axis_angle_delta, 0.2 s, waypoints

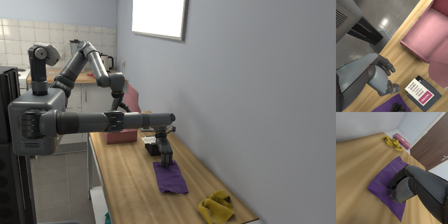R 651 -49 815, 1 -5 -100, 15 -99 5, 1, tips 17 40 121, 24 57 124, 6 58 124, -14 58 121. L 441 99 1011, 69 0 -73, 73 -1 69, 36, tips 17 -21 124, 26 -73 125, 6 -73 125, -15 -73 121. Base. Camera 395 -1136 1478, 20 93 -32, 98 -19 9

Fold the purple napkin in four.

right position: 0.0 0.0 -0.3; rotation: 0.60 0.80 0.07 0.1; gripper: 1.9; thumb: 0.0 -1.4 0.3; index: 0.1 0.6 0.1; middle: 0.0 0.5 0.1; ring: -0.1 0.3 0.0
left position: 0.1 0.0 0.0; thumb: 0.0 0.0 0.0; index: 0.0 0.1 0.0; middle: 0.0 0.0 0.0; ring: 0.0 0.0 0.0
